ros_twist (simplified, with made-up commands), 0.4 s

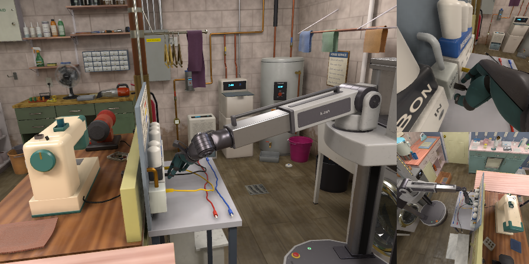R 848 125 82, 58 6 -81, 10 -99 0, 14, tips 15 26 122, 15 74 123, 6 36 85, -9 31 78, -18 32 70. Base. Camera 727 1209 591, 0 -96 -30, -100 1 -4

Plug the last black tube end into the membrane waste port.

twist: {linear: {x: -0.047, y: -0.090, z: 0.077}, angular: {x: 0.12, y: -0.02, z: -0.24}}
gripper: {position: 0.007}
thumb: {thumb_x: 0.002, thumb_y: 0.012, thumb_z: -0.003}
index: {index_x: 0.000, index_y: -0.008, index_z: 0.000}
middle: {middle_x: 0.000, middle_y: 0.000, middle_z: 0.000}
ring: {ring_x: 0.000, ring_y: 0.000, ring_z: 0.000}
little: {little_x: 0.000, little_y: 0.000, little_z: 0.000}
cmd_vel: {linear: {x: 0.000, y: 0.000}, angular: {z: 0.000}}
